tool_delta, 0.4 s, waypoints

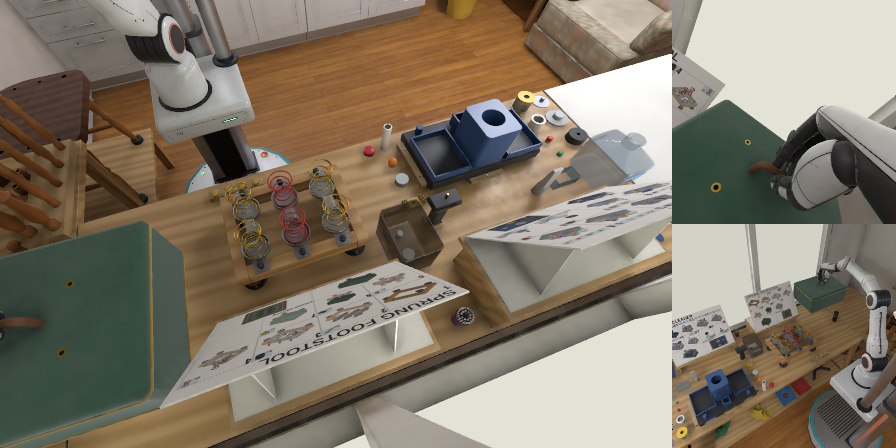R -464 400 63, 8 97 -24, 32 -25 -91, 5, tips 21 51 176, 32 78 178, 8 78 178, -14 61 79, -31 59 72. Base. Camera 798, -2 89 46, 100 2 0

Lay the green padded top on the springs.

R516374452501500500495t505538483i498480492m499481490r500500500l501500500 B500500500
